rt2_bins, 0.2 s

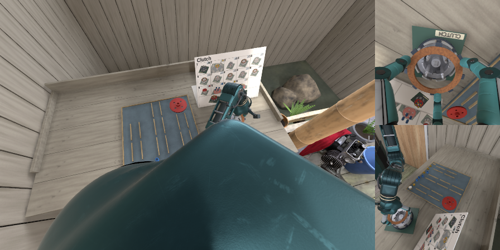R 108 -505 114, 0 0 -100, 61 79 0, 109, tips 0 -69 152, 51 29 153, -52 30 153. Base. Head -53 63. Camera 69 -51 776, 28 -36 -89, -79 -61 0

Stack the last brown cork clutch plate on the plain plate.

0 128 128 116 128 128 128 93 128 128 128 128 128 128 128 128 128 128 128 128 128 128
